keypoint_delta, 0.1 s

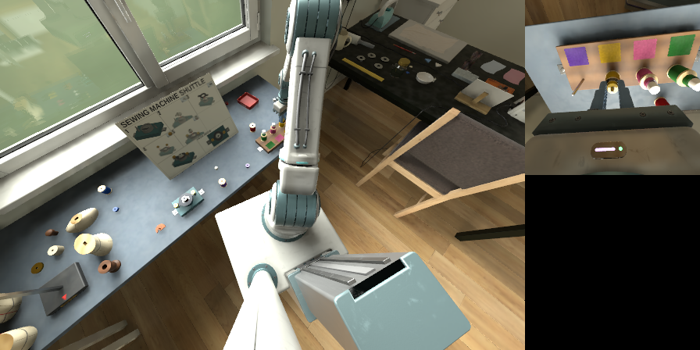R 105 689 641, 0 100 1, -74 1 -67, 19. Base. Camera 763, 0 91 43, 100 0 0

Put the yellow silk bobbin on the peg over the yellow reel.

R500501500514500511486500486 B500500500
